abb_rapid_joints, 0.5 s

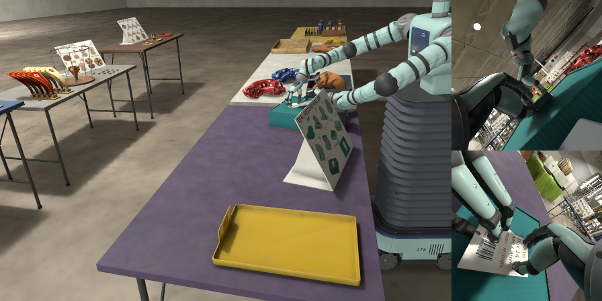R joints 63 33 -57 64 75 -55 23, 631 -112 91, 0 0 -100, 84 54 0, 41, tips 12 13 104, 18 66 105, 3 66 105. L joints 64 26 -90 80 -39 -49 139, 563 -72 113, 62 -46 -64, -50 39 -77, 15, tips 13 -24 104, 18 -52 105, 4 -52 105. Torso joints 284. Base. Camera 834 1722 698, 9 -90 -43, -100 -7 -6
T_ROB_R: MoveAbsJ [62.8,33.1,-56.7,64.0,75.2,-55.4,23.0], vmax, fine, tool0;
T_ROB_R: g_MoveTo 40.8;
T_ROB_R: Set_thumb [12.3,12.7,103.9];
T_ROB_R: Set_index [17.6,65.8,105.2];
T_ROB_R: Set_middle [3.4,66.4,105.4];
T_ROB_L: MoveAbsJ [64.0,26.1,-89.6,80.3,-39.3,-48.8,139.1], vmax, fine, tool0;
T_ROB_L: g_MoveTo 15.3;
T_ROB_L: Set_thumb [12.8,-24.5,104.4];
T_ROB_L: Set_index [17.6,-52.3,105.2];
T_ROB_L: Set_middle [3.6,-52.4,105.0];
Set_torso [283.7];
Set_base [0.0,0.0,0.0];

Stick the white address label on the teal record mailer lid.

T_ROB_R: MoveAbsJ [62.4,32.2,-56.8,62.3,75.0,-54.3,21.7], vmax, fine, tool0;
T_ROB_R: g_MoveTo 41.0;
T_ROB_R: Set_thumb [13.1,12.4,104.8];
T_ROB_R: Set_index [17.7,65.6,105.2];
T_ROB_R: Set_middle [3.5,66.5,105.4];
T_ROB_L: MoveAbsJ [63.4,26.8,-89.5,81.3,-39.5,-49.0,139.0], vmax, fine, tool0;
T_ROB_L: g_MoveTo 14.4;
T_ROB_L: Set_thumb [12.4,-25.5,104.5];
T_ROB_L: Set_index [17.3,-51.9,105.3];
T_ROB_L: Set_middle [3.6,-51.7,104.9];
Set_base [-0.1,0.0,0.0];
